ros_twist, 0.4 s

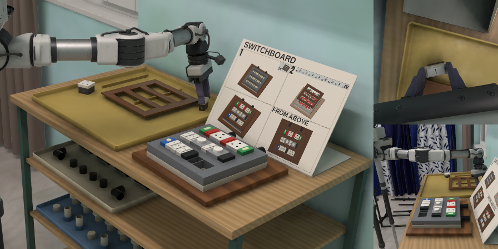R 905 -170 45, 8 -19 -98, -92 -40 1, 43. Base. Camera -545 -1455 818, 66 62 -41, 70 -71 5

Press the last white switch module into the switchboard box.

twist: {linear: {x: 0.000, y: 0.000, z: 0.058}, angular: {x: 0.00, y: 0.00, z: 0.00}}
gripper: {position: 0.034}
cmd_vel: {linear: {x: 0.000, y: 0.000}, angular: {z: 0.000}}
